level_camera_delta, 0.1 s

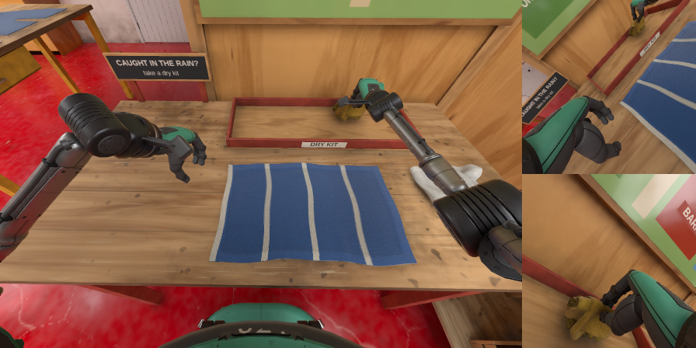R 342 403 664, 9 81 58, 13 -58 80, 6, tips 13 27 124, 24 47 125, 7 49 127, -10 43 56, -22 41 51. L -159 355 298, 0 100 0, -31 0 -95, 40, tips 15 -19 124, 23 -74 125, 6 -74 125, -10 -40 66, -21 -39 59. Base. Head 0 46. Camera 1316, 0 78 62, 100 0 0

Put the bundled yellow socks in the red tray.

R500524476497500501494t507543480i492481489m497478485r500500500l501499501 L500500500500500500499t500500500i500501500m500500500r500500500l500500500 B500500500
